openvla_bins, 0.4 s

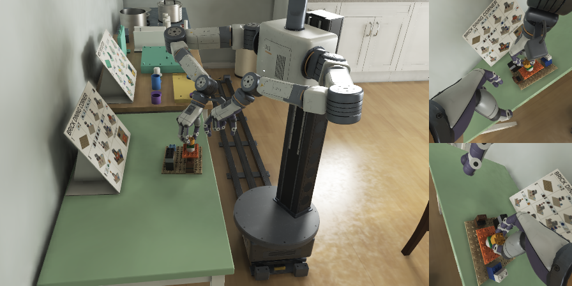R -96 -16 1543, -1 85 53, -70 37 -61, 24, tips 15 27 125, 23 65 125, 6 66 125, -10 43 56, -22 42 51. L 24 -40 1401, -3 85 53, 100 1 3, 68, tips 15 -5 125, 23 -88 126, 6 -89 125, -10 -40 66, -22 -39 59. Base. Camera 918, 3 -84 -53

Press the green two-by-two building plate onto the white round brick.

128 132 131 128 128 128 24 128 128 128 128 128 128 128 128 128 128 128 128 128 128 128 128 128 128 128 128 128 182 128 128 128 128 128 128 128 128 128 128 128 128 128 128 128 128 128 128
